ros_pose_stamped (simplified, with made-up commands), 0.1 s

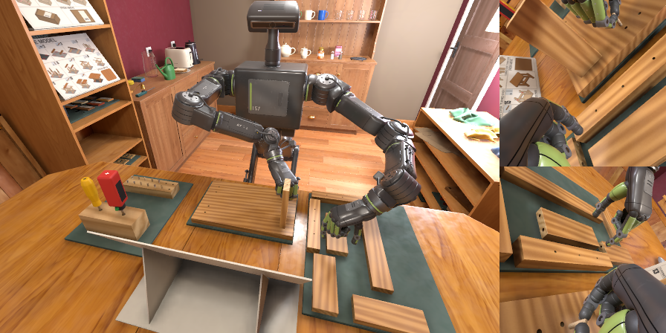R 398 127 825, 19 -2 -98, 68 73 11, 0, tips 17 36 106, 19 54 107, 7 44 67, -10 41 60, -22 41 54. L 542 301 840, 16 0 -99, 0 100 0, 46, tips 15 -5 125, 15 -88 125, 6 -44 74, -10 -40 66, -22 -40 59. Base. Camera 1055 164 1397, -81 -20 -56, -24 97 0
right_pose: {position: {x: 0.3977, y: 0.1272, z: 0.8252}, orientation: {x: 0.368, y: 0.925, z: 0.024, w: 0.093}}
right_gripper: {position: 0.0000}
right_thumb: {thumb_x: 0.0174, thumb_y: 0.0365, thumb_z: 0.1059}
right_index: {index_x: 0.0190, index_y: 0.0537, index_z: 0.1070}
right_middle: {middle_x: 0.0066, middle_y: 0.0444, middle_z: 0.0666}
right_ring: {ring_x: -0.0096, ring_y: 0.0412, ring_z: 0.0596}
right_little: {little_x: -0.0216, little_y: 0.0409, little_z: 0.0538}
left_pose: {position: {x: 0.5421, y: 0.3011, z: 0.8397}, orientation: {x: 0.000, y: 0.997, z: 0.001, w: 0.082}}
left_gripper: {position: 0.0458}
left_thumb: {thumb_x: 0.0152, thumb_y: -0.0050, thumb_z: 0.1248}
left_index: {index_x: 0.0148, index_y: -0.0882, index_z: 0.1251}
left_middle: {middle_x: 0.0061, middle_y: -0.0435, middle_z: 0.0744}
left_ring: {ring_x: -0.0100, ring_y: -0.0398, ring_z: 0.0664}
left_little: {little_x: -0.0216, little_y: -0.0395, little_z: 0.0594}
base: {forward: 0.0000, left: 0.0000, turn_left: 0.000}

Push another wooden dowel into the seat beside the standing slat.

right_pose: {position: {x: 0.3942, y: 0.1301, z: 0.8238}, orientation: {x: 0.369, y: 0.926, z: 0.018, w: 0.073}}
right_thumb: {thumb_x: 0.0177, thumb_y: 0.0390, thumb_z: 0.1048}
right_index: {index_x: 0.0200, index_y: 0.0507, index_z: 0.1060}
right_middle: {middle_x: 0.0066, middle_y: 0.0444, middle_z: 0.0656}
right_ring: {ring_x: -0.0106, ring_y: 0.0422, ring_z: 0.0581}
right_little: {little_x: -0.0215, little_y: 0.0409, little_z: 0.0532}
left_pose: {position: {x: 0.5421, y: 0.3013, z: 0.8396}, orientation: {x: 0.000, y: 0.997, z: 0.002, w: 0.082}}
left_index: {index_x: 0.0147, index_y: -0.0875, index_z: 0.1256}
left_middle: {middle_x: 0.0061, middle_y: -0.0438, middle_z: 0.0737}
left_little: {little_x: -0.0210, little_y: -0.0395, little_z: 0.0589}
base: {forward: -0.0001, left: -0.0001, turn_left: 0.000}
